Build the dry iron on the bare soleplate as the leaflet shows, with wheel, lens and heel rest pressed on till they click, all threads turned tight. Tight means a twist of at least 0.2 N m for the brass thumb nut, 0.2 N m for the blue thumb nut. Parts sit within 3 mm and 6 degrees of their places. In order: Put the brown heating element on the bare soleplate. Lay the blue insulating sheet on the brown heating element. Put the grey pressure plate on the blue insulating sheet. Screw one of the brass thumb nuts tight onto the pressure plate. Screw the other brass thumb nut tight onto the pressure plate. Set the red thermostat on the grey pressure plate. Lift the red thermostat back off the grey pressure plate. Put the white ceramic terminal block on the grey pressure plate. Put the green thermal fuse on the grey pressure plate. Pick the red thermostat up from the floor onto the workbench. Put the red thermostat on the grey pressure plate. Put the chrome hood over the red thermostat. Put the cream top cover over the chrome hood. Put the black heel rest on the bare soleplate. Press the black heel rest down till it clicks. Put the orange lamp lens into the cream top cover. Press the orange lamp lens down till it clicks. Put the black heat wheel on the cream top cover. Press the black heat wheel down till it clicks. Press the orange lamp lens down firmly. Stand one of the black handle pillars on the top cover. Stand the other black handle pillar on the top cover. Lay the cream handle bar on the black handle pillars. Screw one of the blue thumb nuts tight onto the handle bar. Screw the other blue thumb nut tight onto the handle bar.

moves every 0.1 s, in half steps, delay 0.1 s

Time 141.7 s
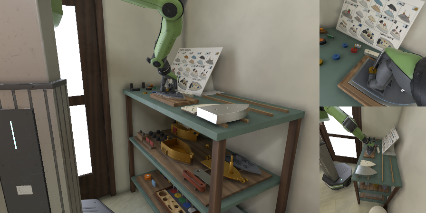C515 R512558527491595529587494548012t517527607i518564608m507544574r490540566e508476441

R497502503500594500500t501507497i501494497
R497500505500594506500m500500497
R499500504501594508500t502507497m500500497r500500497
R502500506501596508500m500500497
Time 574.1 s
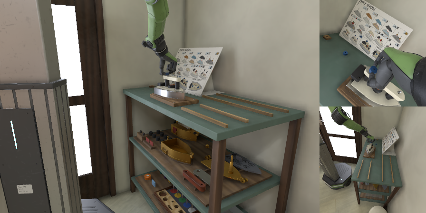C515 R511537527496599516581494559010t517529606i518564608m506545564r490543557e495456440

R497498503499534503500t500499500i500501500
R479500513499518503500t500497500i500503500
R468502518497506503500t500496500i500504500
R484502501
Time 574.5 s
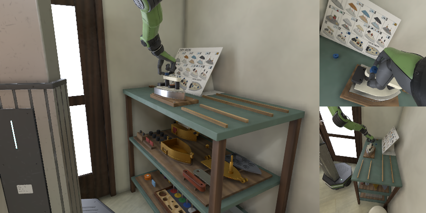C515 R508537528496599515591497540014t517527606i517569608m506545564r490543557e490462443

R510500478500500500500t500499500
R515500460
R513500454
R528498475501500497500i500495499
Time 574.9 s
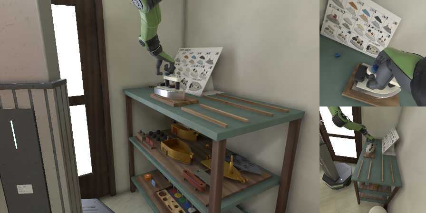C515 R509538526496599515591497540018t517525606i518573609m506545564r490543557e492459440

R542496508505500494500i500495499
R522498531i500499499m500499504r500499503
R491500538m500500506r500498506
R485498545m500500506r500498506
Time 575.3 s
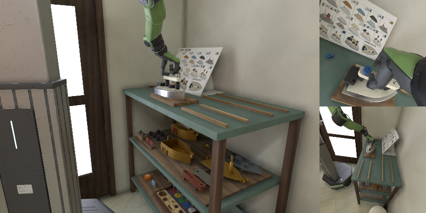C515 R514538525498599516592495540016t514525605i517568608m506544566r490542559e493458441

R490498549t505500501m500500504
R476502529499500503500
R458502499495500506500t503502499
R476502470497500503500t500501500m500500501r500500501
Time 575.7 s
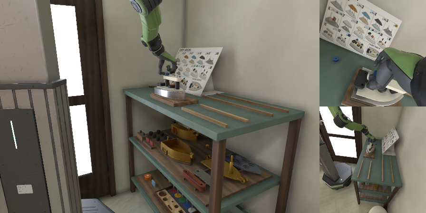C515 R509537532497599516591497540016t518525607i518569607m506544571r490541564e489462444

R508498460m500500502r500500502
R513498456m500500502
R509502455t499500500
R525500480501500497500i499495499
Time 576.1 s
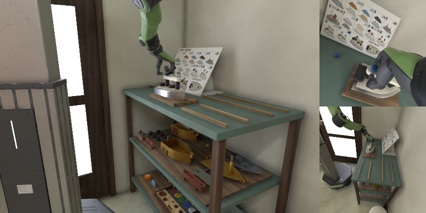C515 R509537524496599515591497541018t518526607i517573608m506544573r490541565e493457439

R543498510505500494500i500495499
R522498529i500498500
R492500536i500500501m500500501
R485498545i500501500
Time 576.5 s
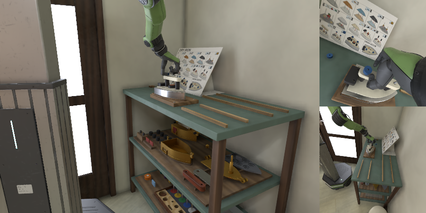C515 R515537525498599516591495540015t515525606i517568607m506544573r490541566e494457441

R490498547t505501500
R475502527499500503500t505502499
R458504499495500506500
R476502472
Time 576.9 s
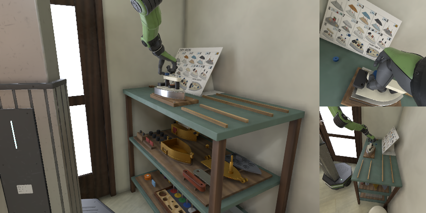C515 R509537532497599516591496541016t518525606i517569607m506544574r490541566e490462444

R506498460500500500500t499500500
R513498456
R511502455i500497499
R527500479501502497500
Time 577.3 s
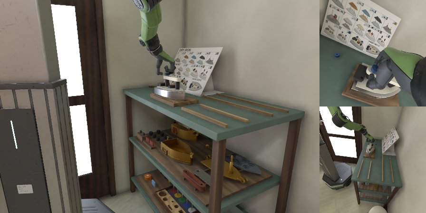C515 R509537524496599515591497541018t517526606i517573608m506544574r490541566e493457439

R543498510503502495500i500495499
R522498529i500499500
R491500537
R485498545
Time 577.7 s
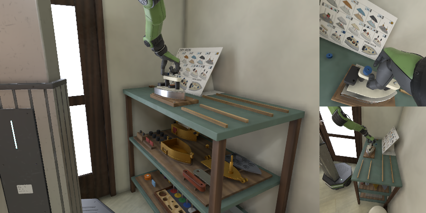C515 R514537525498599516592495540016t514525606i517568607m506544574r490541566e493458442

R490498549t505500501
R476502529499500503500t505501500
R458502499497498505500t504502499
R476502472t501501499
